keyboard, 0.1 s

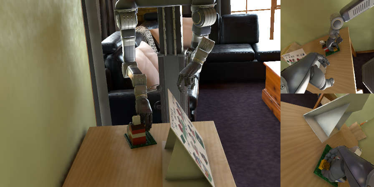R -27 734 1640, -12 99 -3, 25 0 -97, 25, tips 15 26 124, 24 66 125, 6 66 125, -10 42 56, -22 42 51. L 192 574 1703, 0 100 0, 87 0 50, 44, tips 15 -17 124, 24 -76 125, 6 -76 125, -10 -40 66, -21 -39 60. Base. Camera 777, -2 32 95, 100 8 0

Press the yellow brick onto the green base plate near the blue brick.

R> f1 x15 L> x1
